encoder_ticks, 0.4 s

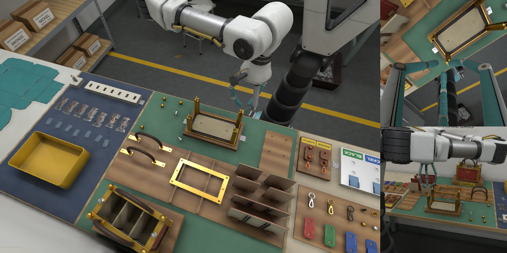R joints 78 54 -78 131 -95 96 44, 323 -142 171, 0 1 -100, -84 -54 -1, 25, tips 0 -19 199, 16 9 199, -16 9 199. Torso joints 394. Base. Camera 773 -84 740, -44 -28 -86, -49 87 -4
2938,2657,1159,3543,972,3135,2547,25,0,-19,199,16,9,199,-16,9,199,394,0,0,2048

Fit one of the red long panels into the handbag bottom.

2973,2500,1141,3324,966,3143,2606,26,0,-19,200,17,10,200,-17,10,200,392,0,0,2048
